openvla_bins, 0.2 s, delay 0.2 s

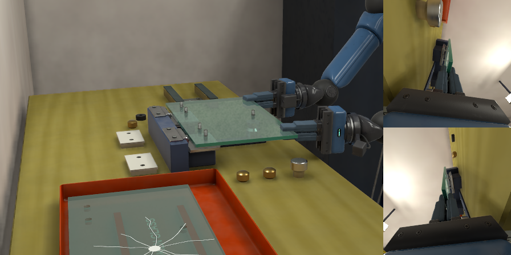R 147 -66 1527, -94 12 -33, 2 96 29, 8. L 205 9 1279, -100 4 -8, -2 -96 -29, 8. Base. Camera 454, -3 -96 -30

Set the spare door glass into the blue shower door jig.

128 130 128 129 129 123 0 128 130 128 129 130 123 0 128 128 128
